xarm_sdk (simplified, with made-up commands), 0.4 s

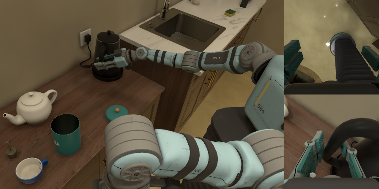R 544 -633 1000, 86 -28 -42, -18 -95 24, 35. L 553 209 1239, 0 0 -100, 0 -100 0, 120. Camera 600 368 1704, -22 -71 -67, -98 18 12
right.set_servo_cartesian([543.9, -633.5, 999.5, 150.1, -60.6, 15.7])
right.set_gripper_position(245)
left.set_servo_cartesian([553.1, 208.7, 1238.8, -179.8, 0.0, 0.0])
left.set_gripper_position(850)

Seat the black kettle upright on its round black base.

right.set_servo_cartesian([543.3, -634.5, 982.0, 145.0, -58.7, 20.0])
right.set_gripper_position(0)
left.set_servo_cartesian([553.3, 209.0, 1238.8, -179.8, 0.0, 0.0])
